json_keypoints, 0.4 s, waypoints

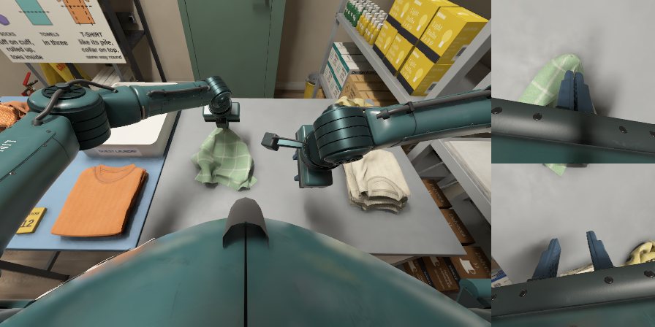R 379 -124 970, 42 1 -91, 91 1 42, 40. L 649 74 860, 42 0 -91, -1 -100 0, 2. Base. Head 0 53. Camera 104 0 1345, 61 0 -79, 0 -100 0
{"right": {"points": [328.2, -124.6, 1079.3, 351.3, -124.3, 957.8, 405.7, -123.5, 982.9]}, "left": {"points": [598.7, 74.2, 968.6, 649.3, 63.1, 859.8, 649.5, 85.0, 859.9]}, "base": [0.0, 0.0, 0.000], "head": [0.000, 0.919]}

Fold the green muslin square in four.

{"right": {"points": [328.3, -124.6, 1079.3, 351.4, -123.9, 957.8, 405.8, -122.2, 982.9]}, "left": {"points": [603.8, 73.8, 963.5, 654.2, 55.3, 854.6, 654.4, 92.2, 854.7]}, "base": [-0.2, 0.0, 0.000]}
